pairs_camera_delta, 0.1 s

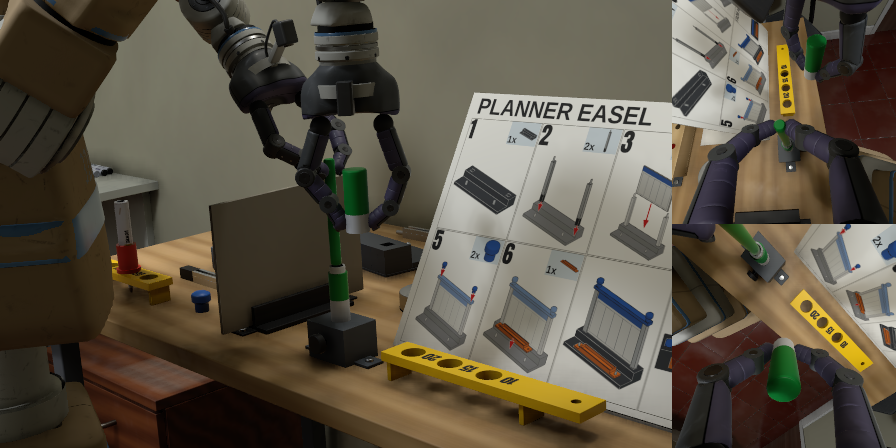R 21 -8 1055, 7 97 23, 99 -4 -15, 15, tips 0 -17 145, 0 15 145. L -12 -61 1152, 53 77 -35, -77 26 -59, 4, tips 0 7 145, 0 -14 146. Base. Camera 416, -7 -97 -23

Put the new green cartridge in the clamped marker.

R: position x=+0 y=+0 z=+0 grip=-15 thumb thumb_x=+0 thumb_y=+33 thumb_z=-19 index index_x=+0 index_y=-48 index_z=-39 | L: position x=+0 y=+6 z=+1 grip=-4 thumb thumb_x=+0 thumb_y=-32 thumb_z=-22 index index_x=+0 index_y=+49 index_z=-40 | base forward=+0 left=+0 turn_left=+0.0
